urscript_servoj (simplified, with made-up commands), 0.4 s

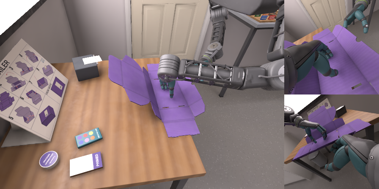R joints -37 0 -50 103 91 32 -34, 243 143 743, 43 77 -48, 86 -51 -6, 52, tips 15 13 124, 20 80 125, 4 80 126, -12 81 122. L joints 24 37 -39 94 77 -90 -68, 410 183 752, -16 12 -98, 25 97 8, 52, tips 15 -13 124, 21 -80 126, 4 -80 125, -12 -81 122. Torso joints 326. Base. Camera 742 674 1275, -26 -67 -69, -94 34 2
right: servoj([-0.6467, 0.0076, -0.8761, 1.7950, 1.5875, 0.5538, -0.5994])
right: rq_move(117)
right: set_thumb([0.015, 0.013, 0.124])
right: set_index([0.020, 0.080, 0.125])
right: set_middle([0.004, 0.080, 0.126])
right: set_ring([-0.012, 0.081, 0.122])
left: servoj([0.4247, 0.6425, -0.6756, 1.6324, 1.3449, -1.5685, -1.1808])
left: rq_move(118)
left: set_thumb([0.015, -0.013, 0.124])
left: set_index([0.021, -0.080, 0.126])
left: set_middle([0.004, -0.080, 0.125])
left: set_ring([-0.012, -0.081, 0.122])
set_torso([0.326])
set_base([0.000, 0.000, 0.0000])

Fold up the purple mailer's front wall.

right: servoj([-0.4830, 0.1154, -0.9386, 1.9914, 2.1371, 0.6589, -1.1426])
right: rq_move(116)
right: set_index([0.021, 0.080, 0.125])
right: set_ring([-0.013, 0.081, 0.122])
left: servoj([0.4245, 0.6414, -0.6894, 1.6201, 1.3224, -1.5678, -1.1758])
left: rq_move(115)
left: set_middle([0.003, -0.082, 0.127])
